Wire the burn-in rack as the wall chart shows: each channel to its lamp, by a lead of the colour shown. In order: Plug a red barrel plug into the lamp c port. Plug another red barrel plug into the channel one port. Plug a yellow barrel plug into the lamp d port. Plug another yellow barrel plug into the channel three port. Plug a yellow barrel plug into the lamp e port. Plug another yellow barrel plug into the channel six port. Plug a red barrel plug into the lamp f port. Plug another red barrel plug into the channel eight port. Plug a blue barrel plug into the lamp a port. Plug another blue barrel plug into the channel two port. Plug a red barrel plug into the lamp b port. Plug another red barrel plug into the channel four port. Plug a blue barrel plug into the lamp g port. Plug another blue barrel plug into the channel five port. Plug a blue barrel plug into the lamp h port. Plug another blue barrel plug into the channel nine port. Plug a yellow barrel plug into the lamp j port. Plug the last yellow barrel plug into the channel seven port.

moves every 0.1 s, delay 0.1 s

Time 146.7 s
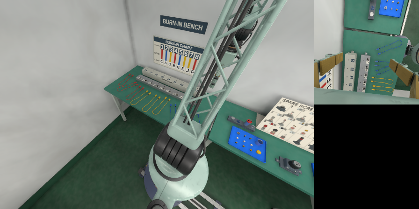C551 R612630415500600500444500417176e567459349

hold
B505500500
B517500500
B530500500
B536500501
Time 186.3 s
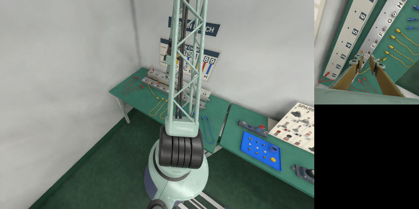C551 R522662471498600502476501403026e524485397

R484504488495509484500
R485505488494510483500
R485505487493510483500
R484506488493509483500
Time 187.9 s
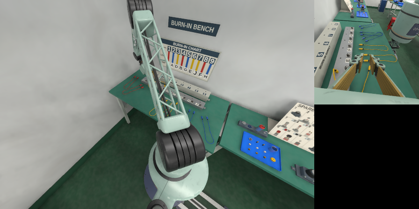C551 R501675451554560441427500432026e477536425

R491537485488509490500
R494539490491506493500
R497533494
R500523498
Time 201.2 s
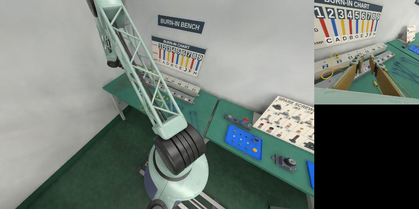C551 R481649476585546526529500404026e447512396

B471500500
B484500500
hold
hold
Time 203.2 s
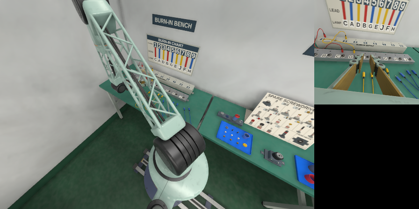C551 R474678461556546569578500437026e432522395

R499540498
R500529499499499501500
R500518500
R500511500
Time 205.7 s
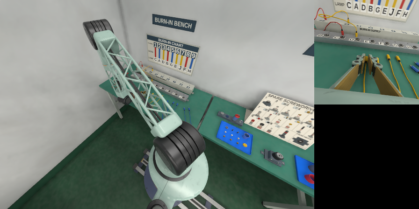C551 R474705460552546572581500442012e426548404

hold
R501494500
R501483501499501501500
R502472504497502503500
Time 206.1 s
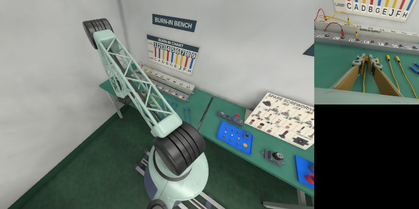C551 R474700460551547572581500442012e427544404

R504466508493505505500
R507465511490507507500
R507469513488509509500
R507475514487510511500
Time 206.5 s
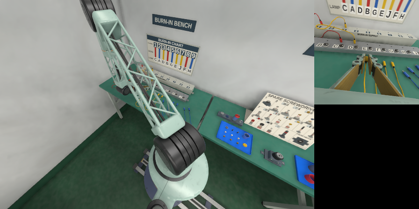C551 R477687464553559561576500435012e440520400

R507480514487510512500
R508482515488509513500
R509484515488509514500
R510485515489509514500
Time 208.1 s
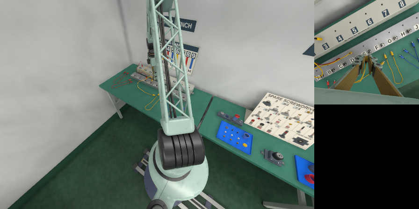C551 R495672488500600499531499405012e504500410

R514507511496509518500
R514509509497509519500
R514512508497510519500
R515515508497510519500
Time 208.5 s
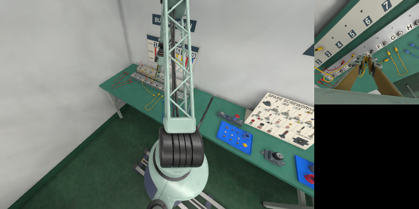C551 R502676493472596496515500401012e521507416

R514519508498509517500
R512523508499507514500
R508524506500505510500
R505524502500503506500
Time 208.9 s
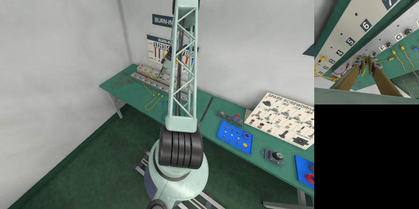C551 R506685496455589497507500400012e534519422

R502519500
R501512500
R500506499
hold
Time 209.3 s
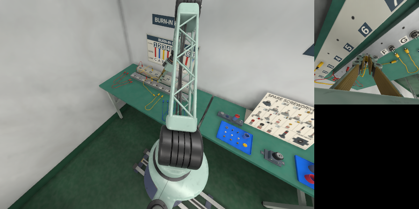C551 R507690496454589497506500400012e536523424

hold
hold
R500504500501500502500
R501506500502500503500
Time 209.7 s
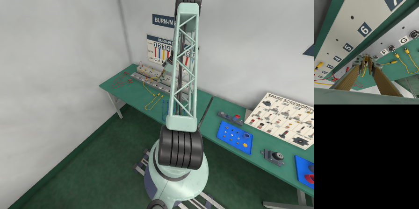C551 R507691496453588498506501400012e537524424

R501507500502500503500
R500505500
R499506500
R500507500
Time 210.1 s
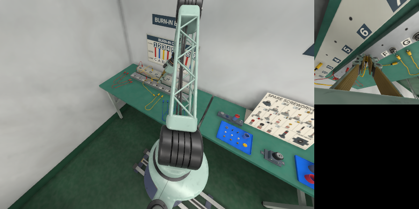C551 R507693496451587499506502400012e538526425

R500509500
R500511500
R500512500
hold
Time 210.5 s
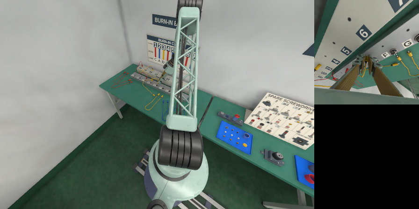C551 R507695496450587499506503400012e539528426

R500504500
R500500500
R500499500
hold
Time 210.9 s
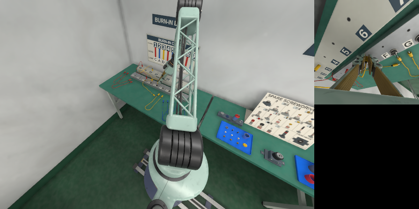C551 R507695496452588499506503400012e538527426

hold
R500499500500500500514
hold
hold
hold
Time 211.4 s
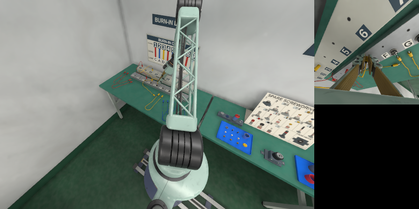C551 R507695496452588499506503400020e538527426

hold
hold
R501495499
R503484498
R504469496500501499500
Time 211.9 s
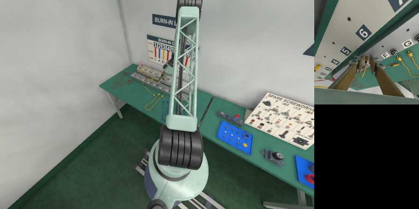C551 R507694496452588499506502400026e538525424

R505456495500501497500
R504453494500503494500
R501458494499506489500
R497467493498508484500
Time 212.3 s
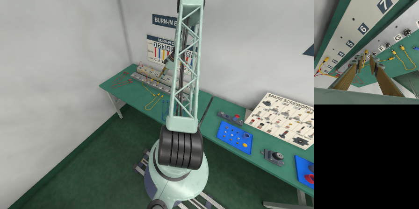C551 R509674493459591503500503400026e534507414

R495474493498508482500
R494479492498508482500
R494482491497508483500
R492488489496508483500
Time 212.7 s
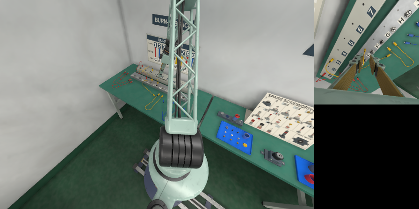C551 R507665490480598505489503401026e521494405

R490495487496508483500
R488501485496509482500
R488503484495509482500
R488505485494508482500
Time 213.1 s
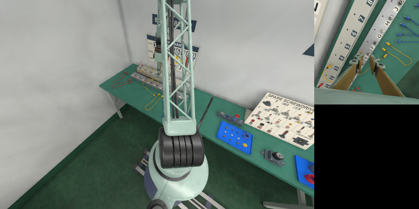C551 R503663484503600501477502403026e506492403

R489506486494508483500
R489506486494509483500
R490506486494509483500
R490508486493509483500
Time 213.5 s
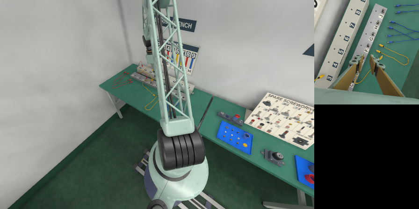C551 R498665478525596491464501407026e492498406

R490508486492509483500
R490508487491509484500
R490508487491509484500
R492509487491509484500
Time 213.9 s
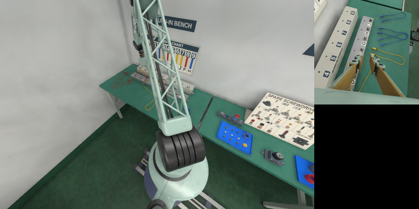C551 R494667472543587476452500412026e479512413

R492510487490509485500
R493511487490509485500
R493512487489509486500
R493513486489509486500
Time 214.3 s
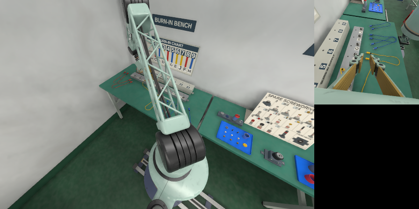C551 R491671466556572459441500419026e471531421

R493516485488509486500
R493523483488508487500
R495534484488508488500
R497538487491506491500
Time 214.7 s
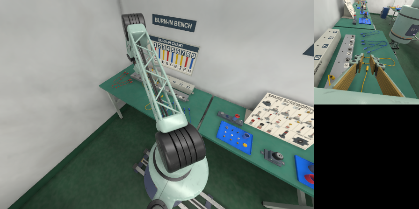C551 R488679460561554442431500427026e466556429

R499536493495503495500
R500526496
R500517499
R500509500
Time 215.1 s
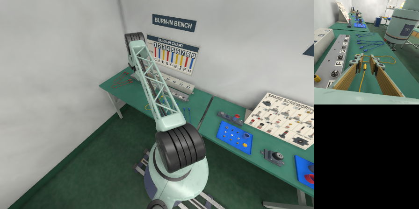C551 R487692457562546436428500431026e464571431

hold
hold
hold
R500508500500501500500
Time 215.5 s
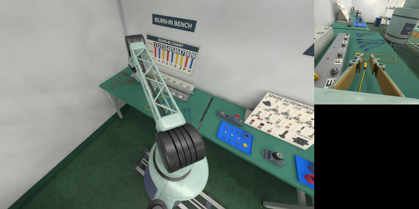C551 R487693457562546436428500430026e464571432

R500517500
R500521500
R500518501
R500515500
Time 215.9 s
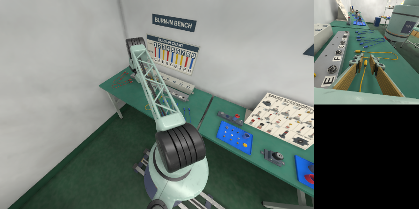C551 R487700457561546435427500431026e464579433

R500511500501500501500
R500507500
R500505500
hold
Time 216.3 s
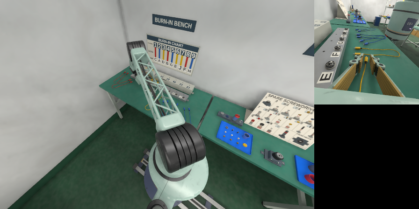C551 R487704457561547436427500431026e464582433

R500500500
hold
hold
R500500500500500500474
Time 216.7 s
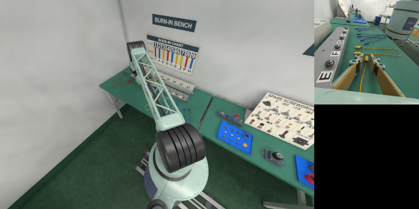C551 R487705457561547436427500431026e464581433

hold
hold
hold
hold
hold
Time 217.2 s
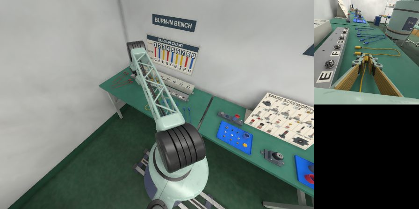C551 R487705457561547436427500431013e464581433

R500498500
R501489501
R502477502
R505463507503500503500
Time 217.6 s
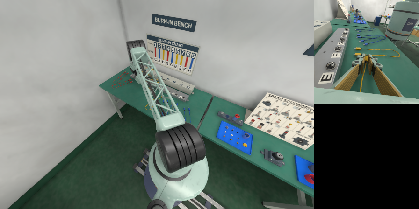C551 R488700458561547436428500431012e465577433

R509455511506500505500
R512456514509500508500
R515462517510500510500
R517467518511500512500
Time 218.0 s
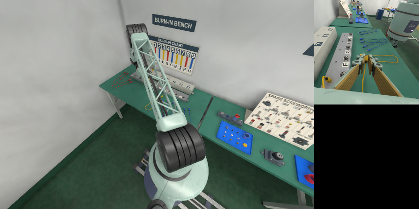C551 R493682463556560443428500430012e472551429

R517472517513499513500
R518476517514499513500
R518478518514499513500
R520481519514499514500
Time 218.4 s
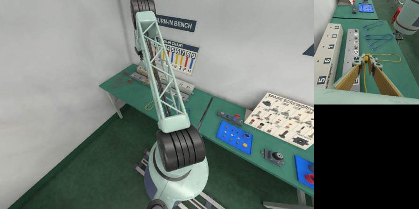C551 R501671471543579457429500430012e485526422

R520483519514499514500
R521485520514499514500
R522487520514499514500
R523489520514499514500
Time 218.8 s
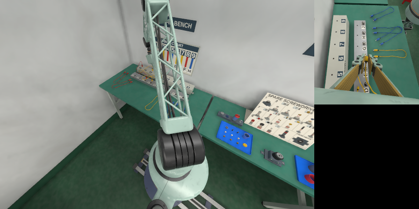C551 R510665480527593474430500428012e500508415

R523492520514499514500
R523494520513499514500
R523496520513499514500
R523499520514499514500
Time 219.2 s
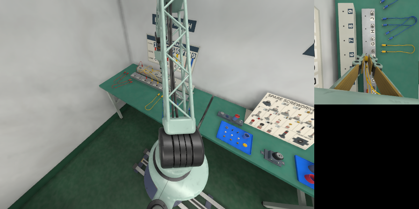C551 R520662488508599492432500427012e515498409

R522501519514499514500
R521503518514499514500
R521505517513499514500
R520507515512499514500
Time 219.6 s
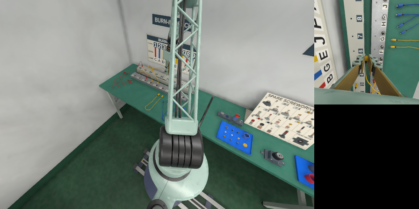C551 R529664496489599511433501426012e531495406

R518509514511500513500
R517512514511500512500
R517514515511499511500
R516519515509499510500
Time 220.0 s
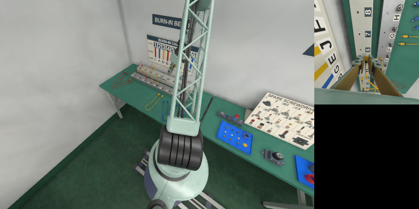C551 R537668502473593525433501425012e545499407

R513522514507500508500
R508522511505500505500
R504519507
R501514503
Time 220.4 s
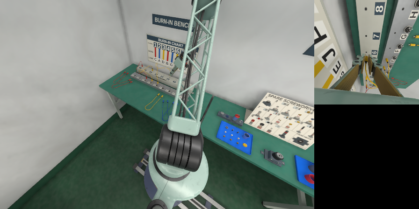C551 R542677507465589531434500425012e553508412

R499509501
hold
hold
R499501500
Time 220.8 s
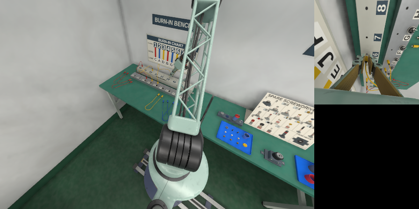C551 R541679507466589531434501425012e553509413

hold
hold
hold
R500503500502500501500
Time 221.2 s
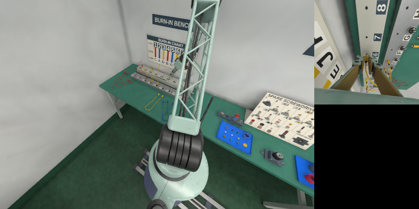C551 R541679507466589531434501425012e553510413

R500505500503500501500
R501506500
R501505500
R500506500
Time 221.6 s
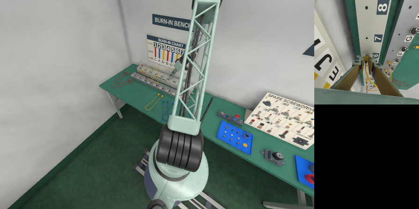C551 R541682507465587534434502425012e554511413

R499507500
R500509500
R500511500
R500511500
